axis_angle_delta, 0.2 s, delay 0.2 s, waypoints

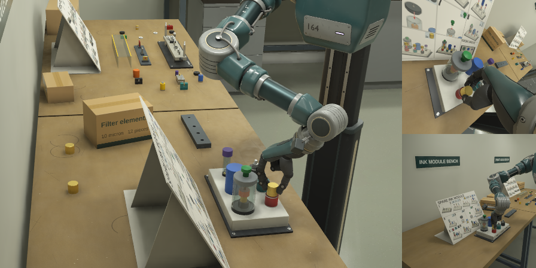R 403 76 86, 0 0 -100, 5 -100 0, 19, tips 16 31 124, 23 65 125, 6 65 125, -9 41 57, -21 40 52. Base. Camera 1503 671 803, -72 -54 -43, -61 79 5

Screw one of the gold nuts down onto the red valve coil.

position: 0.1 0.0 0.0; rotation: 0.00 0.00 -1.00 36.8; gripper: 0.4; thumb: 0.0 1.4 -0.4; index: -0.1 -0.5 -0.1; middle: 0.0 -0.6 -0.2; ring: 0.0 0.0 -0.1; little: 0.0 0.1 -0.1
base: 0.0 0.0 0.0
